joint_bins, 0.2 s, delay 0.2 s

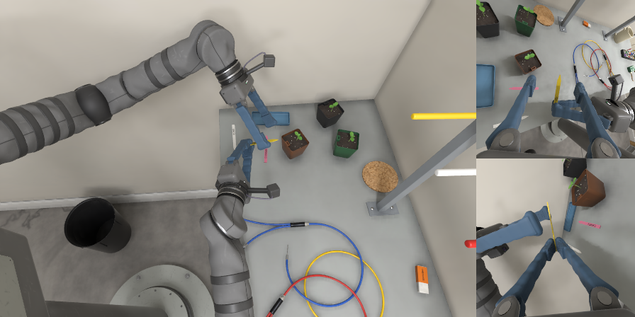R joints 38 16 -61 100 20 -43 111, 600 139 121, 68 67 -30, 8 -47 -88, 0. L joints 51 28 -32 81 -136 103 -43, 652 125 160, 18 -63 -75, -70 -62 36, 86. Camera 387 -190 773, 23 42 -88, 84 -55 -4

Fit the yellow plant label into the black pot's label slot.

140 145 128 134 170 133 131 0 128 122 128 125 112 109 146 177
